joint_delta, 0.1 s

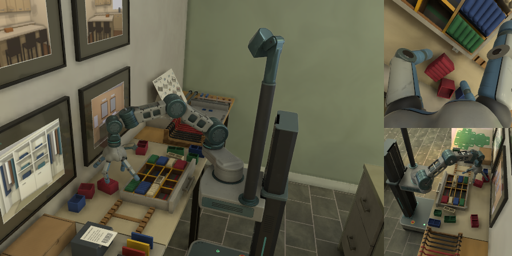R joints 48 -83 48 64 0 68 -47, 581 162 884, 0 0 -100, 14 99 0, 98, tips 0 -59 158, 124 0 138, 0 59 158, -118 0 143. Torso joints 562. Base. Camera -83 1344 1749, 22 -88 -41, -96 -28 7

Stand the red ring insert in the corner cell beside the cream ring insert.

R493510501497499502398501t500500500i500500501m500501500r494500495 B500500500
